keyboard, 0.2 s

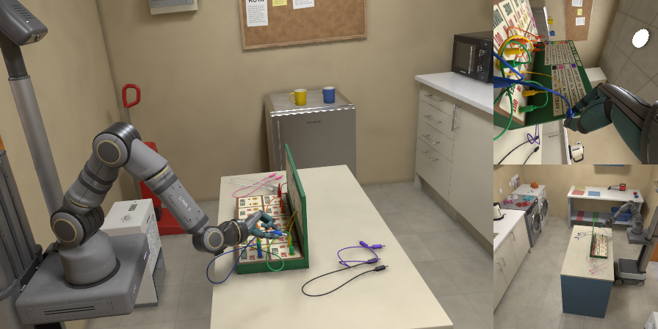R 24 606 1005, 78 61 14, 28 -54 79, 3, tips 12 27 105, 13 47 106, 6 38 53. Base. Camera 756, -3 37 93, 100 9 0

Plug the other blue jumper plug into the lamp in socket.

> d2 r21 w12 i12 e7 j6 x3 thumb -1 -1 0 index -1 1 0
